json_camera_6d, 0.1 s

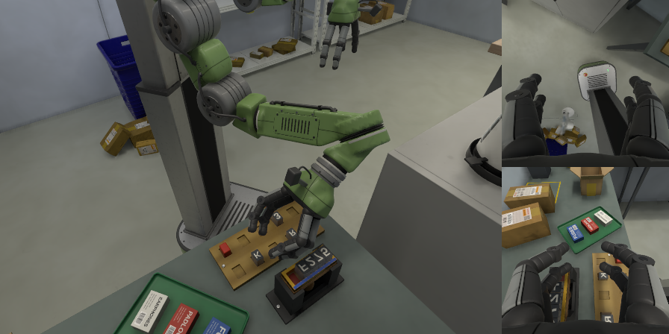R 34 134 542, -63 77 13, -55 -56 62, 47, tips 18 -31 146, 18 32 146, -18 31 146, -18 -31 147. L 256 -324 848, 6 77 63, -57 55 -62, 126, tips 18 74 147, 18 -74 147, -18 -74 147, -18 74 147. Base. Camera 1416, -5 -72 -69
{"right": {"position": [0.034, 0.134, 0.542], "rotation": [-0.546, -0.321, -0.774, -0.553, -0.555, 0.621], "gripper": 0.047, "thumb": [0.018, -0.031, 0.146], "index": [0.018, 0.032, 0.146], "middle": [-0.018, 0.031, 0.146], "ring": [-0.018, -0.031, 0.147]}, "left": {"position": [0.256, -0.324, 0.848], "rotation": [0.821, 0.321, -0.472, -0.568, 0.547, -0.615], "gripper": 0.126, "thumb": [0.018, 0.074, 0.147], "index": [0.018, -0.074, 0.147], "middle": [-0.018, -0.074, 0.147], "ring": [-0.018, 0.074, 0.147]}, "base": [0.000, 0.000, 0.000]}

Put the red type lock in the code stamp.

{"right": {"position": [-0.009, 0.126, 0.569], "rotation": [-0.548, -0.325, -0.771, -0.546, -0.560, 0.623], "gripper": 0.047, "thumb": [0.018, -0.032, 0.146], "index": [0.018, 0.032, 0.146], "middle": [-0.018, 0.031, 0.146], "ring": [-0.018, -0.031, 0.146]}, "left": {"position": [0.256, -0.324, 0.848], "rotation": [0.821, 0.320, -0.473, -0.568, 0.547, -0.615], "gripper": 0.126, "thumb": [0.018, 0.074, 0.147], "index": [0.018, -0.074, 0.147], "middle": [-0.018, -0.074, 0.147], "ring": [-0.018, 0.074, 0.147]}, "base": [0.000, 0.000, 0.000]}
